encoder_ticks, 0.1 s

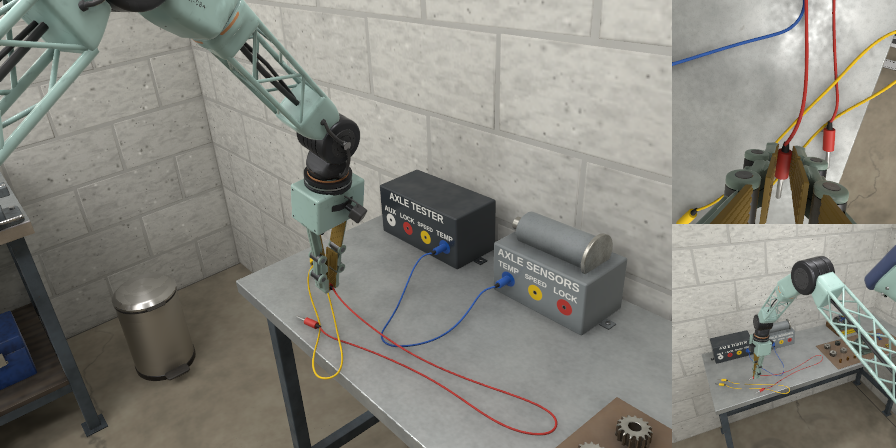R joints -16 55 85 17 39 -94, 880 312 89, -2 19 -98, -99 -11 0, 14. Torso joints 242. Base. Camera 347 -608 786, 46 75 -47, 81 -57 -11
1864,2676,3019,2244,2490,982,14,242,0,0,2048

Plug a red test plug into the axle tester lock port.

1855,2687,2972,2226,2488,1207,0,242,0,0,2048
